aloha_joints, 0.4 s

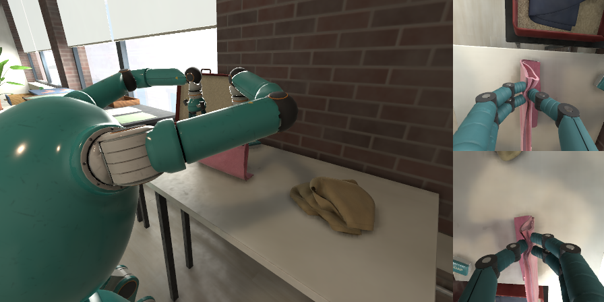R joints 117 58 -67 93 95 -98 -118, 556 -134 261, 10 -1 -100, -100 1 -10, 2, tips 0 -9 146, 12 10 146, -12 10 146. L joints 126 57 -80 92 -80 90 62, 557 111 259, 10 0 -99, 99 -1 10, 0, tips 0 7 145, 12 -11 146, -12 -11 147. Torso joints 379. Base. Camera -89 -630 552, 69 62 -38, 67 -75 0
[2.191, 0.991, -1.393, 1.603, -1.395, 1.568, 1.087, 0.00, 0.000, 0.007, 0.145, 0.012, -0.011, 0.146, -0.012, -0.011, 0.147, 2.038, 1.013, -1.170, 1.618, 1.652, -1.706, -2.056, 0.02, 0.000, -0.009, 0.146, 0.012, 0.010, 0.146, -0.012, 0.010, 0.146, 0.379, 0.000, 0.000, 0.000]

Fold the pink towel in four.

[2.149, 1.048, -1.406, 1.805, -1.470, 1.496, 1.220, 0.00, 0.000, -0.015, 0.133, 0.012, 0.006, 0.139, -0.012, 0.007, 0.139, 1.975, 1.070, -1.171, 1.823, 1.592, -1.640, -1.935, 0.00, 0.000, 0.014, 0.132, 0.012, -0.007, 0.138, -0.012, -0.007, 0.138, 0.379, 0.000, 0.000, 0.000]
